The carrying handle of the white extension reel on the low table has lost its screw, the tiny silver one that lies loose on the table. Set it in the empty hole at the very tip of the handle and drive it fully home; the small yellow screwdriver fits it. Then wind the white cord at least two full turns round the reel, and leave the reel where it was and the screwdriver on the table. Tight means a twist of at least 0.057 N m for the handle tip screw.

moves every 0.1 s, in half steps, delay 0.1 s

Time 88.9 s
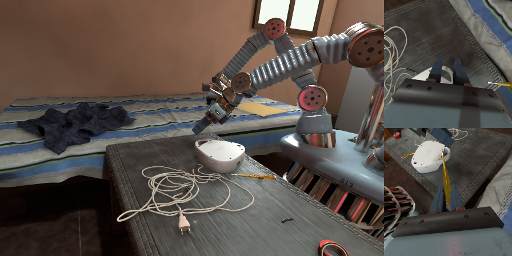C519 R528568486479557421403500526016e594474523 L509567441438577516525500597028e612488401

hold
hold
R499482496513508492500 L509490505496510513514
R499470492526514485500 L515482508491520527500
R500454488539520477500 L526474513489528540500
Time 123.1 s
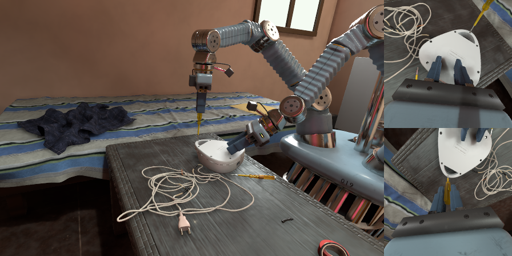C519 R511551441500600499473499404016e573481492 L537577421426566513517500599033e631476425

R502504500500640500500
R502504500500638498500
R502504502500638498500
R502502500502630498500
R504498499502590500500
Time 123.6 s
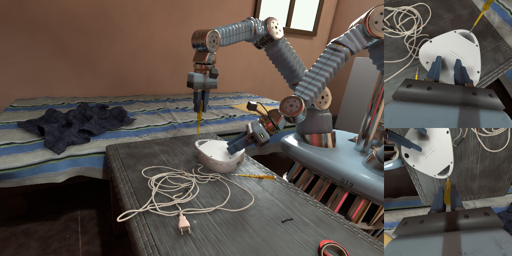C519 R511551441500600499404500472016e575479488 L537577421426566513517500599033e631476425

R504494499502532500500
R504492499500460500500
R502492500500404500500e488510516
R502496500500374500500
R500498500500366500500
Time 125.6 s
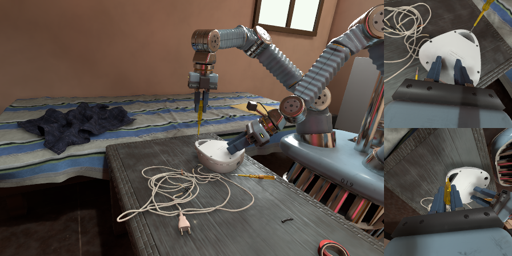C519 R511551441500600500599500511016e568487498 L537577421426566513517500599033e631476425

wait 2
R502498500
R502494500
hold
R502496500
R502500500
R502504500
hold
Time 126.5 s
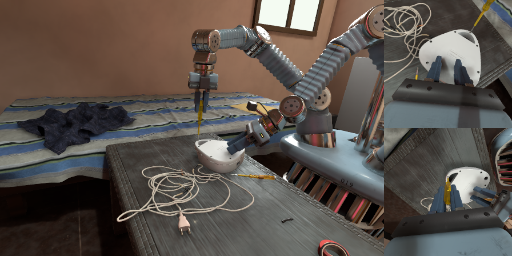C519 R511551441500600500599500511016e568487498 L537577421426566513517500599033e631476425

hold
R502498500
R502496498
R502494498
R502496498
R500500500
R500504500
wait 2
R500498500
R500494502
hold
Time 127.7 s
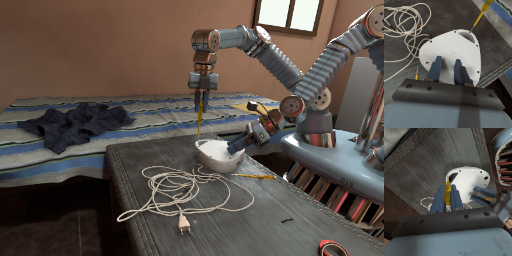C519 R511551441500600500599500511016e567488497 L537577421426566513517500599033e631476425

R502496500
R502500500
R502504500
hold
hold
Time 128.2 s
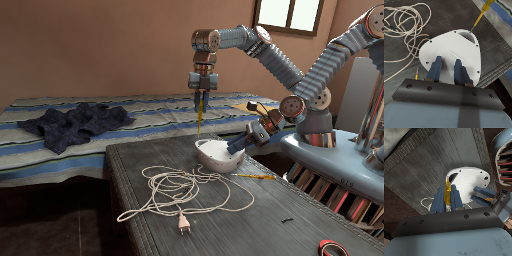C519 R511551441500600500599500511016e568487498 L537577421426566513517500599033e631476425

R502496500
R502490500
hold
hold
hold
R500496498500482500500
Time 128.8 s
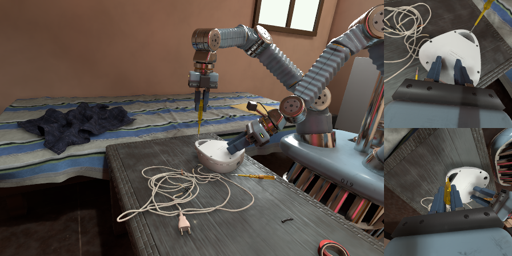C519 R512550441500600500599500511016e568487497 L537577421426566513517500599033e631476425

R500498498500468500500
R502500500500472500500e493512505
R502500500
R502502500
R502504498
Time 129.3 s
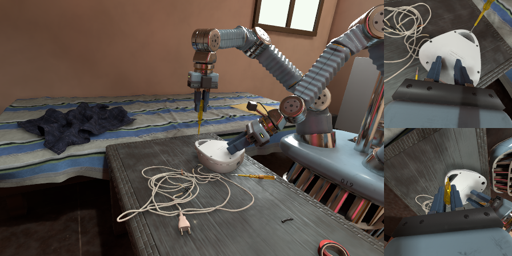C519 R511551441500600500597500526016e567489498 L537577421426566513517500599033e631476425

R502504500
hold
hold
R500502500500546500500
R500502500500594500500
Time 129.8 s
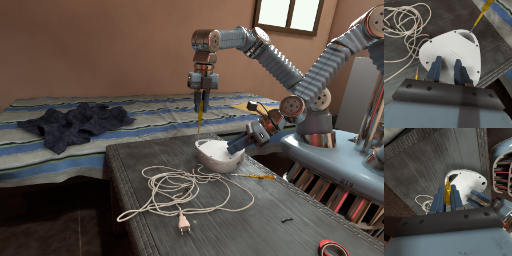C519 R511551441500600500598500518016e567488498 L537577421426566513517500599033e631476425

R500502500500626500500
R502502500500632500500
R502502500500634500500e508488487
R502502500502634500500
R500502500500632500500
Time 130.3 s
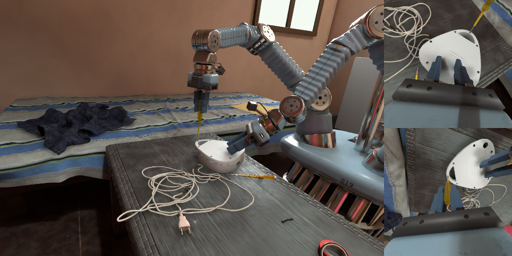C519 R511551441500600500565500424016e570484495 L537577421426566513517500599033e631476424

R500502500500632500500
R500502500500632500500
R502504500502632500500e506490487
R502502500500634500500
R502504502500634500500
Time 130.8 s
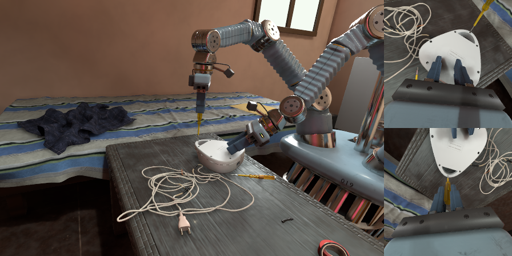C519 R511551441500600500464500407016e572481491 L537577421426566513517500599033e631476425

R502504502500632500500
R502504500502632500500
R502504500500634500500
R502502500500626500500e506496485
R500498500500584500500
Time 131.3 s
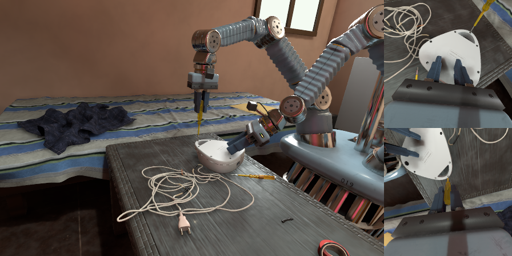C519 R511551441500600500400500494016e575478487 L537577421426566513517500599033e631476425

R500494500500532500500
R502492500500466500500
R502492502500414500500
R502494500500384500500
R502496500500374500500
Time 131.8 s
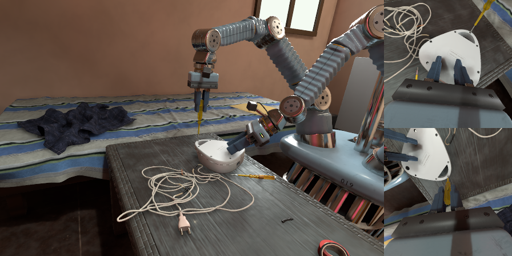C519 R511550441500600500409500458016e575479488 L537577421426566513517500599033e631476424

R502496500500376500500
R502498500500376502500e486514516
R500498500500374502500
R500498500502374502500
R502496500502376500500
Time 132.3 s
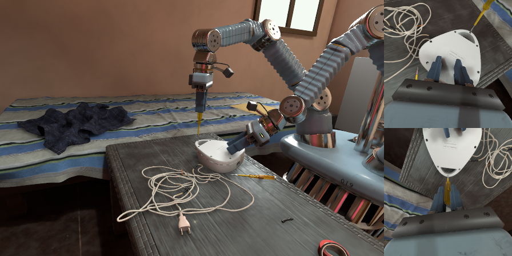C519 R511551441499600500490500401016e573482492 L537577421426566513517500599033e631476424

R502496500502376500500
R502496500500374500500e484516516
R500498500500374500500
R502498500500374500500
R502498500500376500500
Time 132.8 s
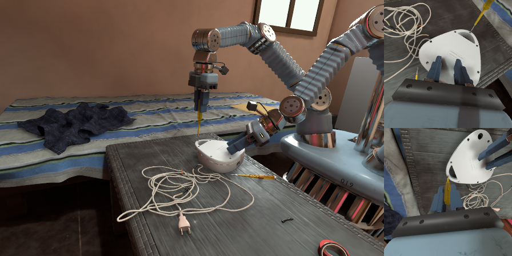C519 R511551441500600500579500439016e570485495 L537577421426566513517500599033e631476425

R502498500500374500500
R500500500500382500500e486520514
R500502498500420502500
R502504500
R502502500
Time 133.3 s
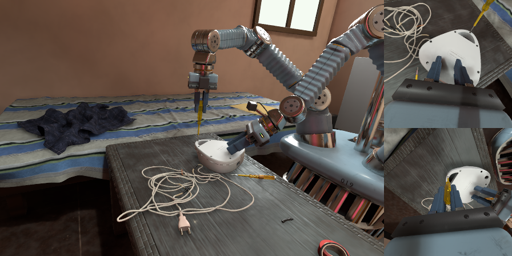C519 R511551441500600500599500512016e567488498 L537577421426566513517500599033e631476425

R502502500500500500500
hold
hold
R502498500
R502494500
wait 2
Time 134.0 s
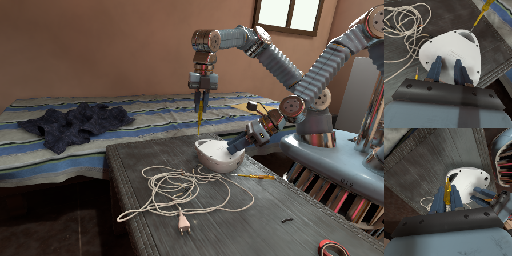C519 R511551441500600500599500512016e568488498 L537577421426566513517500599033e631476425

R502500500
R502504500
hold
hold
R502502500500546500500
R502504500500592500500
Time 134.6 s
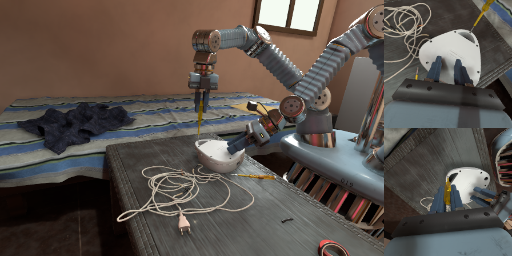C519 R512551441500600500599500511016e568487498 L537577421426566513517500599033e631476425

R502504500500622500500e506490487
R502504500500624498500
R500504500500628498500
R500504500500628500500
R502504500500628500500
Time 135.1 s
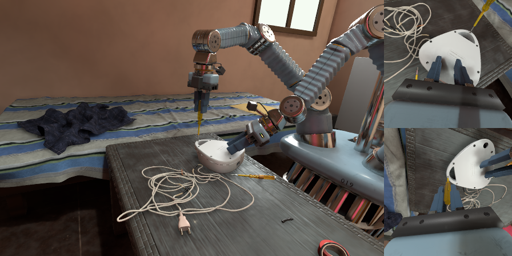C519 R512551441500600500565500424016e570484494 L537577421426566513517500599033e631476425

R502504500500626500500
R502504500500626500500e506492487
R500504500500628500500
R502504500500628500500
R500504500500628500500
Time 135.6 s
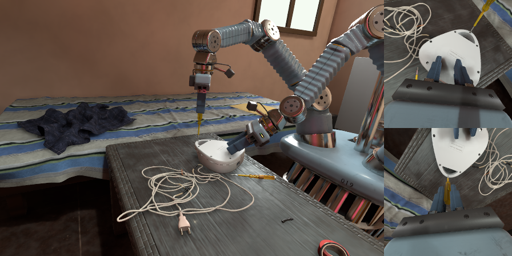C519 R512551441500600500469499405016e573481491 L537577421426566513517500599033e631476425

R502504500502626500500
R500504500500626500500
R502504500500628500500e506494487
R502502502500622500500
R502498500500582500500
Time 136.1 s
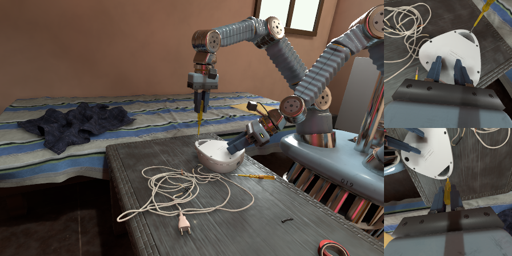C519 R512551441500600500403500477016e575479488 L537577421426566513517500599033e631476425

R502494500502530500500
R502492500502464500500
R502494500500414500500
R500496500500384500500
R500496500500376500500
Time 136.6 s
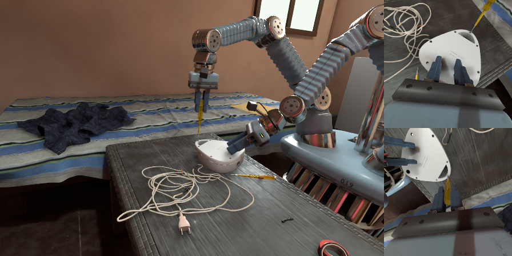C519 R512551441500600500405500467016e575479488 L537577421426566513517500599033e631476425

R502496500500374500500e486514518
R502496500500374500500
R502498500500376500500
R502496498500376500500
R502496500500374500500
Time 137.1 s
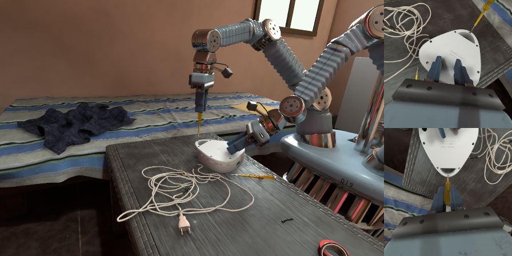C519 R512551441500600500479500402016e572482492 L537577421426566513517500599033e631476424

R502496500500376500500e486516516
R500498500500374502500
R500498500500376502500
R502498500500376502500
R502498500502374500500
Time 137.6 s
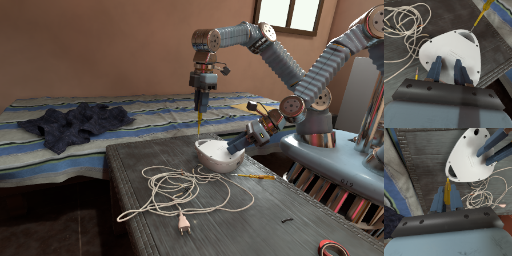C519 R511551441500600500573500432016e570484496 L537577421426566513517500599033e631476425

R502498500502374500500e483522512
R500498500500384500500
R500502500500420500500
R502506500
hold
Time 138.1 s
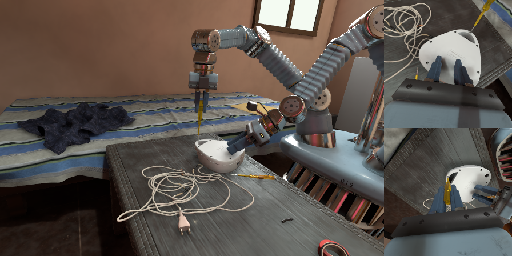C519 R511551441500600500599500511016e567488498 L537577421426566513517500599033e631476425

hold
hold
R502498500500500500500
R502496500
R502494498
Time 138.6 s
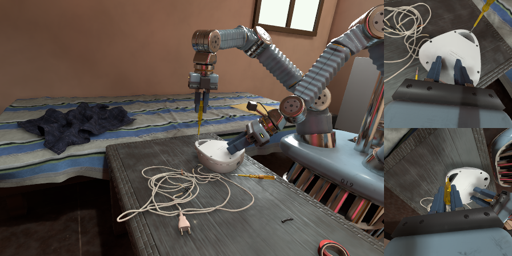C519 R512551441500600500599500512016e568488498 L537577421426566513517500599033e631476425

R502496498
R502500498
R502504500
hold
hold
R500504500500546500500
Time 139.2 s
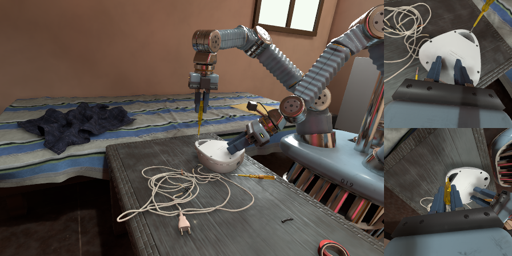C519 R512551441500600500599500512016e568488498 L537577421426566513517500599033e631476425

R500504500500592500500
R500504500500622500500
R500504500500628500500e507490489
R502504500500628500500
R502504500500628500500
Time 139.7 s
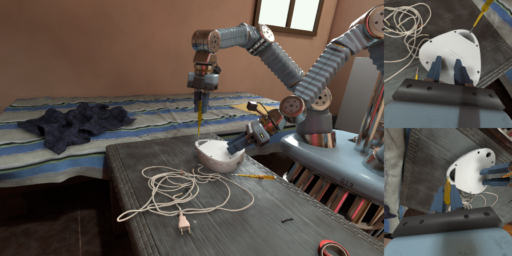C519 R512551441500600500580500439016e570485495 L537577421426566513517500599033e631476425

R502504500500628500500
R500504500500628500500
R500504500500628500500
R502504500500626500500e506494487
R502504502500626500500
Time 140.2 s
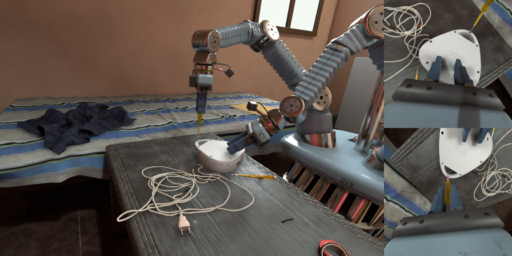C519 R511551440500600500489500401016e572481491 L537577421426566513517500599033e631476425

R502504502500628500500
R502504500500628500500
R502504500500628500500
R502504500500626500500
R502504500500620498500
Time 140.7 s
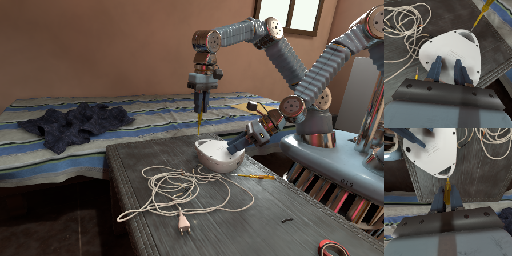C519 R512551441499600500409499458016e575479488 L537577421426566513517500599033e631476424

R502498500500582498500
R502494500500532500500e498500498
R502494500502466500500
R500494500502414500500
R500496500500384500500
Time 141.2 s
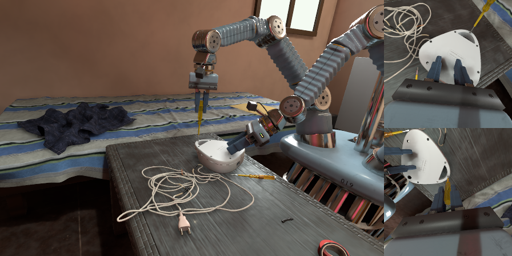C519 R512551441500600500401500486016e575479487 L537577421426566513517500599033e631476425

R502496500500376500500
R502496500500374500500e488512520
R502496500500374500500
R500496500500376500500
R502496498500376500500
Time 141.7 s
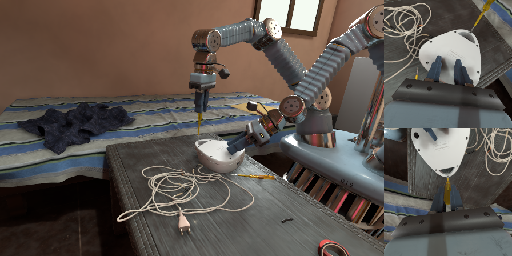C519 R511551441500600500460500408016e573481491 L537577421426566513517500599033e631476425

R502498500500374500500
R502498500500374500500e486516516
R502498500500376500500
R502496500500376502500
R502496500500374502500
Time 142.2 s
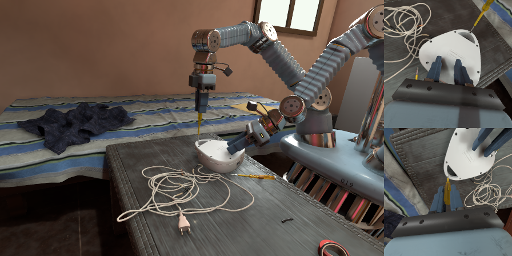C519 R512551441500600500557500418016e570484495 L537577421426566513517500599033e631476425

R500496500500374502500e486520514
R500498500502374500500
R500500500502382500500
R502502498500422500500
R502506498500464500500
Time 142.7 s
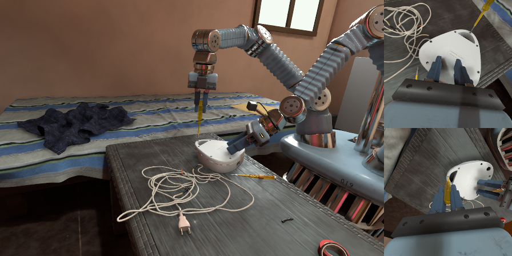C519 R511551441500600500600500504016e568488497 L537577421426566513517500599033e631476424

R502504500
hold
hold
R502504500500546500500
R502504500500592500500
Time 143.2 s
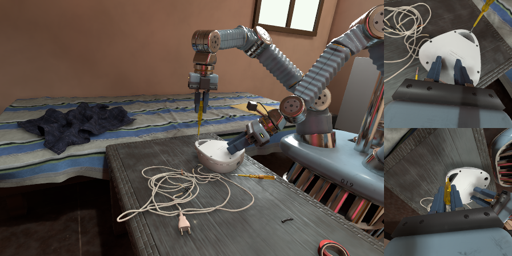C519 R511551441500600500599500511016e568488497 L537577421426566513517500599033e631476424

R502504500500622500500e507488489
R502504500500628500500
R502504500500628500500
R502504500500630500500
R502504500500628500500
